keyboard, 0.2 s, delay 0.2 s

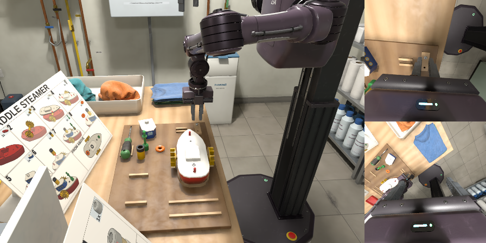R 25 178 1107, 0 100 0, 47 0 88, 110. L 57 551 909, 0 100 0, 100 0 6, 17. Base. Camera 615, 0 53 85, 100 0 0

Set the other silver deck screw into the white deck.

-
